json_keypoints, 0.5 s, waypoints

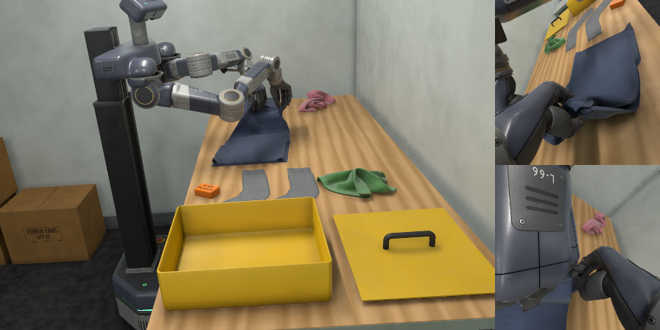R 555 114 120, 0 0 -100, 38 92 0, 0, tips 16 51 119, 21 60 126, 3 57 125, -13 51 122, -28 53 109. L 446 113 120, 0 0 -100, -40 92 0, 5, tips 16 -41 122, 21 -61 125, 4 -61 125, -13 -56 121, -28 -58 109. Base. Camera 483 -1810 639, -4 93 -38, 100 1 -8
{"right": {"points": [554.8, 114.2, 240.5, 550.8, 105.0, 120.5, 558.4, 123.5, 120.5], "thumb": [15.8, 50.5, 119.1], "index": [20.9, 59.8, 126.0], "middle": [3.3, 56.6, 125.0], "ring": [-12.6, 51.2, 121.5], "little": [-27.9, 52.6, 109.4]}, "left": {"points": [445.4, 112.5, 239.7, 441.1, 124.0, 119.7, 450.8, 101.4, 119.7], "thumb": [16.0, -41.1, 122.4], "index": [21.4, -60.9, 125.4], "middle": [3.6, -60.5, 124.6], "ring": [-12.7, -56.2, 121.4], "little": [-28.0, -57.8, 109.3]}, "base": [0.0, 0.0, 0.000]}

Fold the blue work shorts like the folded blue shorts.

{"right": {"points": [555.3, 75.1, 277.9, 551.2, 65.7, 157.9, 558.8, 84.2, 157.9], "thumb": [20.6, 75.6, 102.4], "index": [19.6, 34.1, 114.2], "middle": [4.6, 45.1, 118.8], "ring": [-12.6, 51.7, 121.4], "little": [-27.8, 52.5, 109.4]}, "left": {"points": [442.8, 74.6, 277.9, 439.5, 83.2, 157.9, 447.0, 64.7, 158.0], "thumb": [17.4, -55.7, 116.2], "index": [20.3, -49.9, 121.7], "middle": [3.9, -56.0, 122.8], "ring": [-12.6, -55.6, 121.2], "little": [-27.8, -58.6, 109.3]}}
